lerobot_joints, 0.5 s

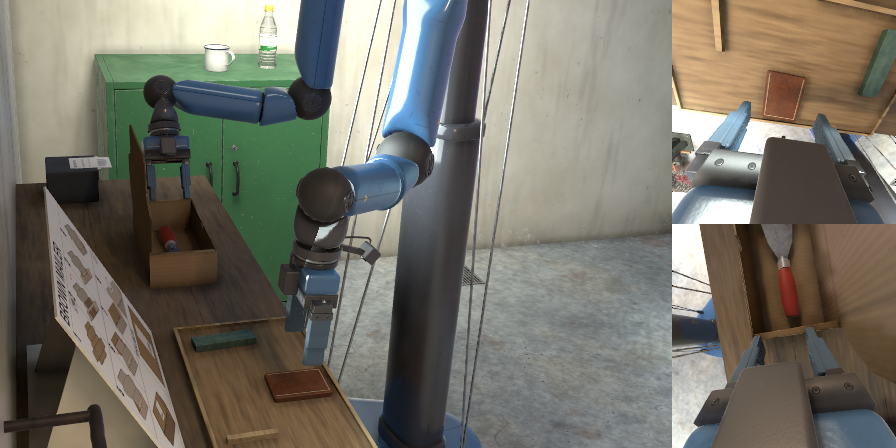R joints 19 -3 100 31 -101 -95, 414 -215 73, 8 50 -86, 99 -16 0, 60. L joints 38 11 92 4 -99 -47, 431 471 88, 9 -1 -100, -18 -98 0, 90. Torso joints 783. Base. Camera 943 1462 708, -45 -81 -37, -88 47 6
{"right_j1.pos": 19.4, "right_j2.pos": -3.4, "right_j3.pos": 100.4, "right_j4.pos": 30.8, "right_j5.pos": -101.2, "right_j6.pos": -94.9, "right_grip.pos": 63, "left_j1.pos": 37.6, "left_j2.pos": 10.6, "left_j3.pos": 91.9, "left_j4.pos": 3.5, "left_j5.pos": -98.9, "left_j6.pos": -47.3, "left_grip.pos": 96, "t1.pos": 782.8, "forward.pos": 0.0, "left.pos": 0.0, "turn_left.pos": 0.0}

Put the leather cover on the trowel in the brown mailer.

{"right_j1.pos": 18.7, "right_j2.pos": -3.6, "right_j3.pos": 99.4, "right_j4.pos": 29.8, "right_j5.pos": -99.8, "right_j6.pos": -94.8, "right_grip.pos": 64, "left_j1.pos": 35.6, "left_j2.pos": 13.2, "left_j3.pos": 83.1, "left_j4.pos": 0.4, "left_j5.pos": -95.7, "left_j6.pos": -45.4, "left_grip.pos": 96, "t1.pos": 782.1, "forward.pos": 0.1, "left.pos": 0.0, "turn_left.pos": 0.0}
